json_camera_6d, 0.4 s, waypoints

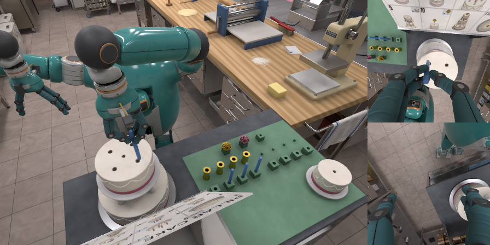R -477 -41 748, 2 71 71, 100 -7 4, 126, tips 0 -75 146, 12 74 147, -12 74 147. L -131 36 542, 6 70 72, -90 35 -26, 0, tips 0 9 146, 12 -9 147, -12 -4 147. Base. Camera 786, -2 -71 -71
{"right": {"position": [-0.477, -0.041, 0.748], "rotation": [-0.076, -0.704, 0.706, 0.997, -0.071, 0.037], "gripper": 0.126, "thumb": [0.000, -0.075, 0.146], "index": [0.012, 0.074, 0.147], "middle": [-0.012, 0.074, 0.147]}, "left": {"position": [-0.131, 0.036, 0.542], "rotation": [0.430, 0.628, -0.649, -0.900, 0.350, -0.258], "gripper": 0.000, "thumb": [0.000, 0.009, 0.146], "index": [0.012, -0.009, 0.147], "middle": [-0.012, -0.004, 0.147]}, "base": [0.000, 0.000, 0.000]}

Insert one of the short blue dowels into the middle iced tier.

{"right": {"position": [-0.478, -0.041, 0.749], "rotation": [-0.076, -0.703, 0.707, 0.997, -0.072, 0.036], "gripper": 0.126, "thumb": [0.000, -0.075, 0.146], "index": [0.012, 0.074, 0.147], "middle": [-0.012, 0.074, 0.147]}, "left": {"position": [-0.200, 0.055, 0.546], "rotation": [0.429, 0.625, -0.652, -0.901, 0.349, -0.259], "gripper": 0.000, "thumb": [0.000, 0.006, 0.145], "index": [0.012, -0.005, 0.146], "middle": [-0.012, -0.003, 0.146]}, "base": [0.000, 0.000, 0.000]}
